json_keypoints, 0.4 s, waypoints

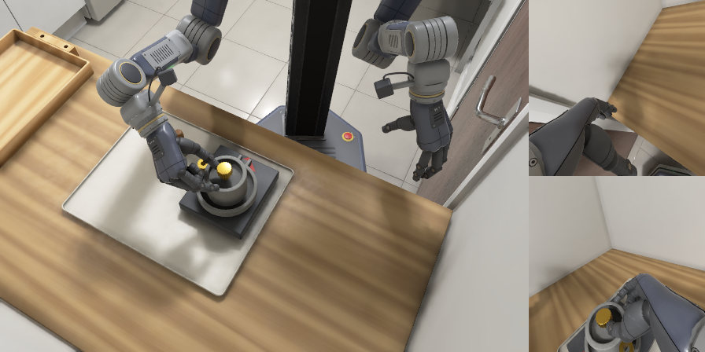R 556 -256 123, 0 74 -68, 100 -1 0, 21, tips 12 20 124, 15 70 125, 7 43 75, -10 40 66, -22 39 59. L 488 118 114, -15 -18 -97, -82 -52 23, 96, tips 15 11 123, 21 -104 125, 4 -104 126, -13 -105 122, -28 -103 103. Base. Camera 965 -158 834, -50 0 -87, -2 100 1
{"right": {"points": [555.6, -344.8, 204.2, 535.6, -256.3, 123.1, 576.5, -256.6, 123.0], "thumb": [11.6, 20.5, 124.4], "index": [15.3, 69.6, 125.3], "middle": [6.6, 43.2, 74.6], "ring": [-10.0, 40.2, 65.7], "little": [-21.6, 38.6, 59.1]}, "left": {"points": [506.2, 138.8, 230.9, 440.0, 87.4, 127.3, 535.4, 148.0, 101.2], "thumb": [15.1, 10.6, 123.2], "index": [21.3, -103.9, 124.8], "middle": [4.1, -104.0, 125.7], "ring": [-12.7, -104.6, 122.0], "little": [-28.2, -103.1, 102.9]}, "base": [0.0, 0.0, 0.000]}

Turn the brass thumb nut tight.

{"right": {"points": [532.5, -332.8, 203.9, 502.2, -248.1, 122.2, 539.7, -243.4, 122.0], "thumb": [15.3, 23.7, 124.5], "index": [15.3, 70.4, 125.3], "middle": [6.6, 44.1, 74.8], "ring": [-10.0, 40.2, 65.6], "little": [-21.4, 38.6, 59.1]}, "left": {"points": [507.2, 144.1, 229.7, 440.8, 92.2, 126.4, 536.2, 152.7, 99.9], "thumb": [15.0, 10.0, 124.1], "index": [21.3, -103.8, 125.2], "middle": [4.1, -103.8, 125.7], "ring": [-12.7, -104.4, 122.0], "little": [-28.2, -103.4, 103.2]}, "base": [0.1, 0.4, 0.003]}
